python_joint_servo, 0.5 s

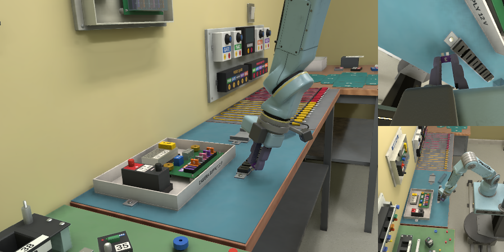R joints -41 38 -26 135 -48 -18 25, 456 131 36, 31 6 -95, 79 -57 23, 17. Torso joints 515. Base. Camera 230 855 342, 47 -84 -27, -88 -47 -6
arm.servo_j([-0.712, 0.671, -0.455, 2.360, -0.842, -0.306, 0.434])
arm.gripper.move(0.017)
torso.move(0.515)
base.move(0.000, 0.000, 0.000)

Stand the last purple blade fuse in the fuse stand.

arm.servo_j([-0.451, 0.642, -0.134, 2.264, -1.189, 0.271, 0.242])
arm.gripper.move(0.000)
